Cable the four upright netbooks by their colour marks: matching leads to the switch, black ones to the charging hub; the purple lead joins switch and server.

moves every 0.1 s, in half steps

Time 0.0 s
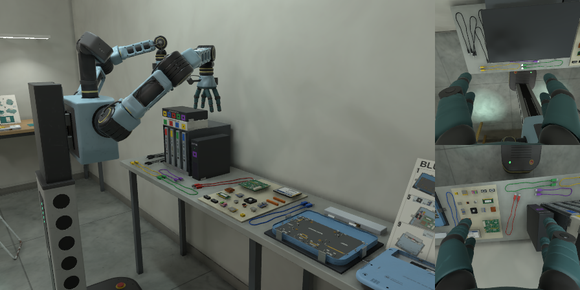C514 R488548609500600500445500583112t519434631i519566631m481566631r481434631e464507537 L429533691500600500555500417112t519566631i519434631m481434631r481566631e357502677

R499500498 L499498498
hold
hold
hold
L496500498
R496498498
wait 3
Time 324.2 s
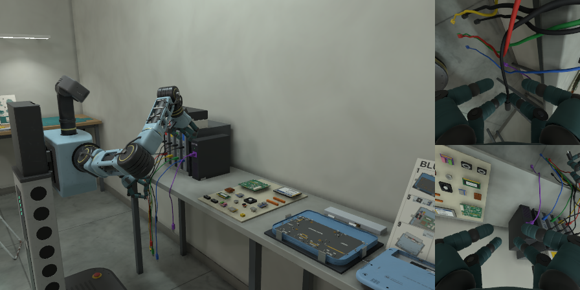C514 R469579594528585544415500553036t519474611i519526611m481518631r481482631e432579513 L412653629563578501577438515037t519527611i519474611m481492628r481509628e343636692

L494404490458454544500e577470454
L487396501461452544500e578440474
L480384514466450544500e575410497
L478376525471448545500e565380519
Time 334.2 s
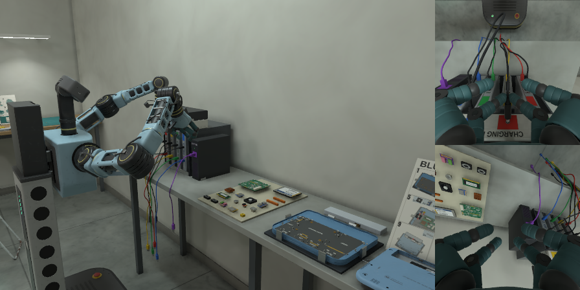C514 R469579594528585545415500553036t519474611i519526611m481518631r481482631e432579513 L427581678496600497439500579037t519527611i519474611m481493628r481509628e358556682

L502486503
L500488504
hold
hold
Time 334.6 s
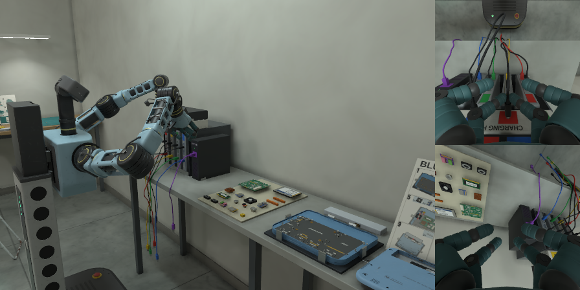C514 R468579594528585545415500553036t519474611i519526611m481518631r481482631e432579513 L427580678496600497439500579037t519527611i519474611m481493628r481509628e360556680

L499498503
hold
hold
hold
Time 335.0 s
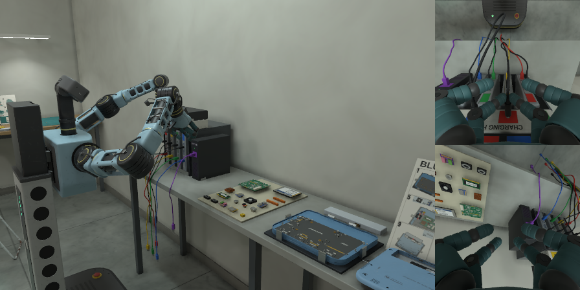C514 R468579594528585545415500553036t519474611i519526611m481518631r481482631e432579513 L427579678496600497439500579037t519527611i519474611m481493628r481509628e360556680

hold
hold
hold
hold
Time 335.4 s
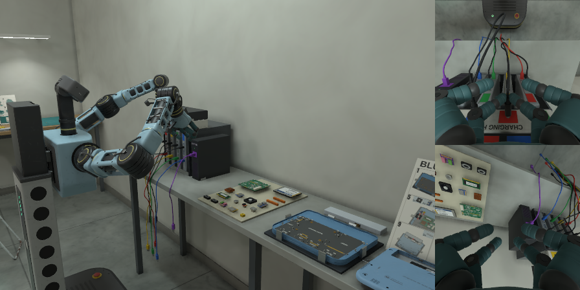C514 R468579594528585545415500553036t519474611i519526611m481518631r481482631e432579513 L427579678496600497439500579037t519527611i519474611m481493628r481509628e360556680

hold
hold
hold
hold
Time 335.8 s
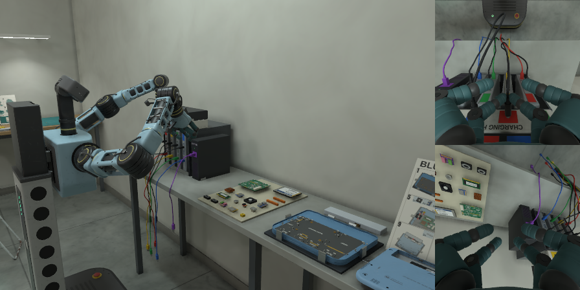C514 R468579594528585545415500553036t519474611i519526611m481518631r481482631e432579513 L427579678496600497439500579037t519527611i519474611m481493628r481509628e360556680

L505500509
L510500513
L514502515
L515502514e525504457
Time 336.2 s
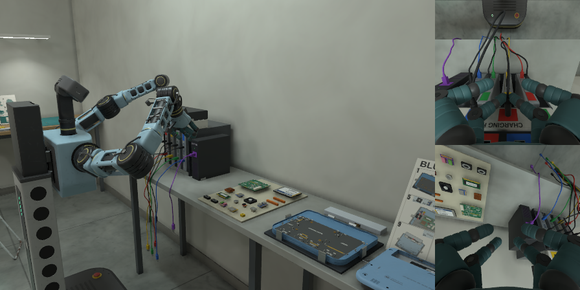C514 R468579594528585545415500553036t519474611i519526611m481518631r481482631e432579513 L429579679496600497439500579037t519527611i519474611m481493628r481509628e362557678

L514504515501500502500e527508449
L513498513502500499500e526508447
Le520508460
L510496513
